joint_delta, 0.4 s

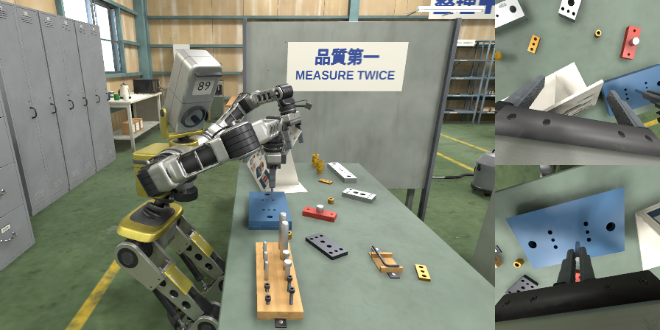R joints 117 10 -95 97 -63 86 -107, 356 33 109, 0 0 -100, -22 98 0, 8. L joints 148 57 -119 108 -64 87 28, 415 253 210, 28 -9 -95, -30 -96 0, 110. Torso joints 238. Base. Camera 514 -1013 509, -22 93 -30, 97 23 0

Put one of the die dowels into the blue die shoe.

R492456502467495494511492 B500500500
